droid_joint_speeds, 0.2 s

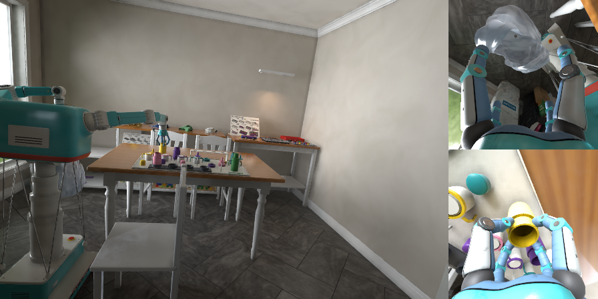R joints 83 67 -87 45 103 -77 64, 586 -566 123, 12 -6 -99, 34 -93 10, 42, tips 0 -28 122, 28 0 123, 0 28 122, -27 0 123. L joints 98 52 -65 110 -73 98 -9, 397 135 247, 0 0 -100, 0 -100 0, 126, tips 0 73 123, 73 0 123, 0 -73 123, -73 0 123. Torso joints 357. Base. Camera -1403 -840 509, 98 -12 -19, -10 -99 12

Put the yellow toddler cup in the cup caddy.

[0.04, 0.01, 0.01, 0.00, -0.01, -0.05, 0.00, 0.79, 0.000, 0.000, 0.000, 0.000, 0.000, 0.000, 0.000, 0.000, 0.000, 0.000, 0.000, 0.000, 0.00, 0.00, 0.00, 0.00, 0.00, 0.00, 0.00, 0.00, 0.000, 0.000, 0.000, 0.000, 0.000, 0.000, 0.000, 0.000, 0.000, 0.000, 0.000, 0.000, 0.000, 0.000, 0.000, 0.00]
